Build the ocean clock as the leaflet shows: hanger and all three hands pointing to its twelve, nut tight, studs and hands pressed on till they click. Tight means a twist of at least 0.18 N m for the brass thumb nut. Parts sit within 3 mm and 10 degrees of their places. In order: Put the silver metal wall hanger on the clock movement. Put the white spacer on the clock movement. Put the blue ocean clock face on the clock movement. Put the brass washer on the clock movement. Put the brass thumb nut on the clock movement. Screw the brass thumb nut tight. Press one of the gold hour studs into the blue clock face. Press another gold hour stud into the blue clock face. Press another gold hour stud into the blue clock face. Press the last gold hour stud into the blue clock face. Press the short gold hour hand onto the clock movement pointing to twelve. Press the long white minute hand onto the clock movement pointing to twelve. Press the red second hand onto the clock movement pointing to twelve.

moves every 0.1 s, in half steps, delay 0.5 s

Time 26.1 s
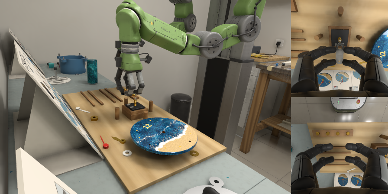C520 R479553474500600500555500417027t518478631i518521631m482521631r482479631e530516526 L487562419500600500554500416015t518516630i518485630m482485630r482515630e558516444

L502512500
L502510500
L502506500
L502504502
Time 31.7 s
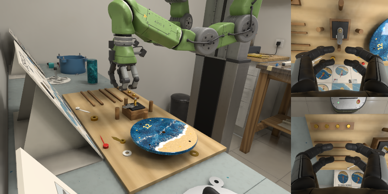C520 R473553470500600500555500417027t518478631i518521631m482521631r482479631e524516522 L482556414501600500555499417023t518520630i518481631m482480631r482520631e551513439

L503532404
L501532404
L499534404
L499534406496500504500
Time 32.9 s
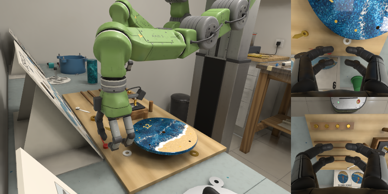C520 R473553470500600500555500417027t518478631i518521631m482521631r482479631e524516522 L481577358501600501554501416027t518521631i518479631m482479631r482521631e538500407

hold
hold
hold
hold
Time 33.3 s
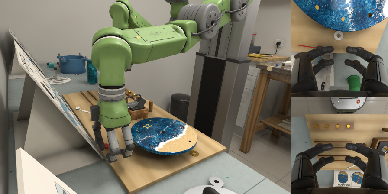C520 R473553470500600500555500417027t518478631i518521631m482521631r482479631e524516522 L481578355500600500554500416027t518521631i518479631m482479631r482521631e537498405

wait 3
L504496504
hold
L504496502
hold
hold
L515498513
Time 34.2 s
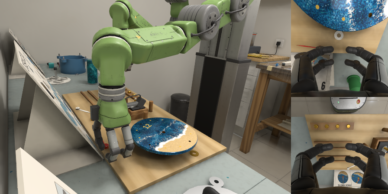C520 R473553470500600500555500417027t518478631i518521631m482521631r482479631e524516522 L481578355500600500554500416027t518521631i518479631m482479631r482521631e537498405

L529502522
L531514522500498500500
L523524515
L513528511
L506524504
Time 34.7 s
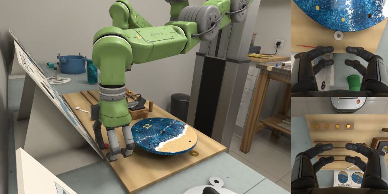C520 R473553470500600500555500417027t518478631i518521631m482521631r482479631e524516522 L481578355500600500554500416027t518521631i518479631m482479631r482521631e539501406

L502512502
L502502502
Lt500496500i500503500m500503500r500497500
Lt500494500i500505500m500505500r500495500
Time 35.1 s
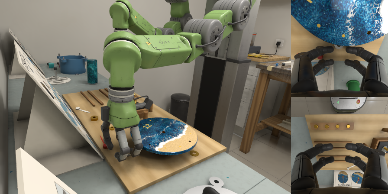C520 R473553470500600500555500417027t518478631i518521631m482521631r482479631e524516522 L486582359500600500554500416027t518521631i518479631m482479631r482521631e544508410

hold
Lt500496500i500505500m500505500r500495500
Lt500502500i500501500m500505500r500495500
Lm500505500r500495500
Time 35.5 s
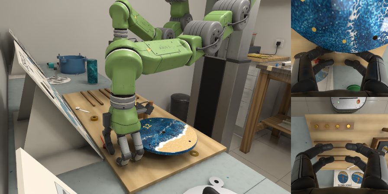C520 R473553470500600500555500417027t518478631i518521631m482521631r482479631e524516522 L487584359500600500554500416025t518521631i518480631m482479631r482521631e543508410

Li500500499m500505500r500495500
Lm500505500r500495500
Lm500505500r500495500
Lm500505500r500495500
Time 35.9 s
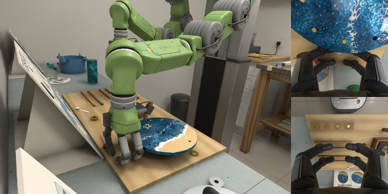C520 R473553470500600500555500417027t518478631i518521631m482521631r482479631e524516522 L487584359500600500554500416018t518517631i518483631m482485631r482515631e543508410

Lm500505500r500495500
Lt500497499i500503499m500502499r500498499
Lt500494498i500506498m500504497r500496497
Lt500494498i500506498m500505497r500495497
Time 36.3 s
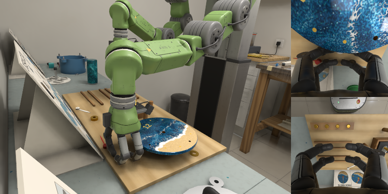C520 R473553470500600500555500417027t518478631i518521631m482521631r482479631e524516522 L486584359500600500554500416020t518518630i518483630m482490630r482510630e543508410

hold
Lm500504498r500496498
hold
hold
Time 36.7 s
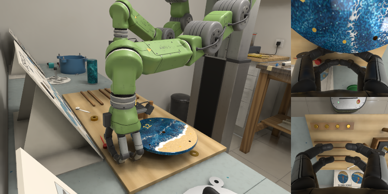C520 R473553470500600500555500417027t518478631i518521631m482521631r482479631e524516522 L487584359500600500554500416018t518517630i518483630m482493630r482506630e543508410

L500496502
L500492502
L502484502i500507498m500505498r500495498
L502476502
L502462502
L502450504500498500500
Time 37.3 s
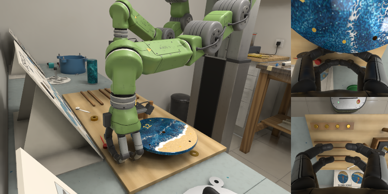C520 R473553470500600500555500417027t518478631i518521631m482521631r482479631e524516522 L486584359500600500554500416016t518516630i518484630m482494630r482506630e543508410

L503438512500484500500
L507434522500468500500
L510450537500450500500e511510523
L511470549502436500500e512518529
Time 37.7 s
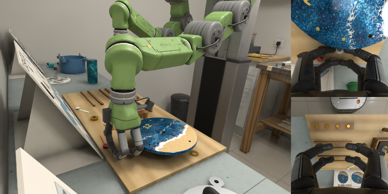C520 R473553470500600500555500417027t518478631i518521631m482521631r482479631e524516522 L486579359500600500554500416016t518516630i518484631m482494630r482506630e544508411

L511482555502430498500
L511484555502428498500
L511486555502428500500
L513486555502430500500
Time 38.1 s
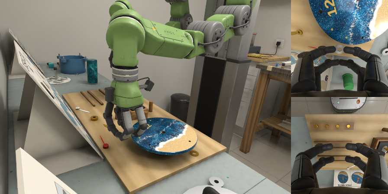C520 R473553470500600500555500417027t518478631i518521631m482521631r482479631e524516522 L488566365499600499576500435016t518516630i518484631m482494630r482506630e547509415

L513486557502430498500
L513490557502428498500t500496499i500507496
L511496557502428500500
L513498557502430500500
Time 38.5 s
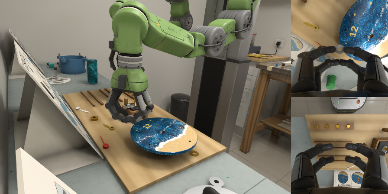C520 R473553470500600500555500417027t518478631i518521631m482521631r482479631e524516522 L490563376499600499599501483016t518516630i518484631m482494630r482506630e551512422

L513498557502430500500
L513500555502430500500
L513500557502430500500
L513500557500428500500
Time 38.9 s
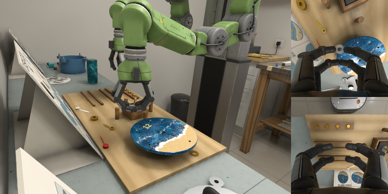C520 R473553470500600500555500417027t518478631i518521631m482521631r482479631e524516522 L492561388499600499593501536016t518516632i518484631m482494630r482506630e556512430

L513500555500428498500
L513500555502430498500
L511500555502430500500e521498523
L513500555502430500500
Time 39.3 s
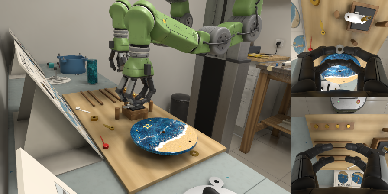C520 R473553470500600500555500417027t518478631i518521631m482521631r482479631e524516522 L495561399499600500567501574016t518516632i518484630m482494630r482506630e562511437

L513498555502430500500
L513498555500434500500e521500519
L511500549500452500500e517506517
L510500539502472500500e513502511
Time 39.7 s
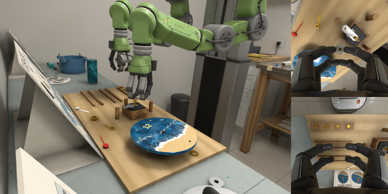C520 R473553470500600500555500417027t518478631i518521631m482521631r482479631e524516522 L497561411500600499519501598016t518516632i518484630m482494630r482506630e567510443

L505498520502486500500
L502500506t500495496i500506497
hold
hold
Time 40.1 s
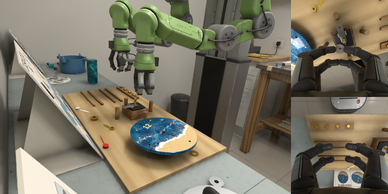C520 R473553470500600500555500417027t518478631i518521631m482521631r482479631e523516522 L500561423499600499471500596016t518516632i518484630m482494630r482506630e572510447

hold
hold
hold
hold
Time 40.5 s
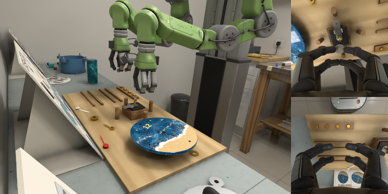C520 R473553470500600500555500417027t518478631i518521631m482521631r482479631e523516522 L500561425500600500468500595016t518516631i518484630m482494630r482506630e573510448

hold
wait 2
L502500500
hold
hold
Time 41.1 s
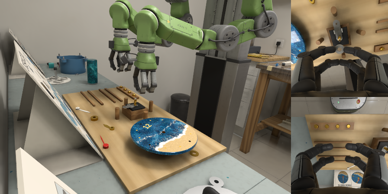C520 R473553470500600500555500417027t518478631i518521631m482521631r482479631e524516522 L500561425500600500468500595016t518516631i518484631m482494630r482506630e573510448

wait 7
L496500500
L492502498
L490502497
L490500497
L490500497
L492502498
L496508498
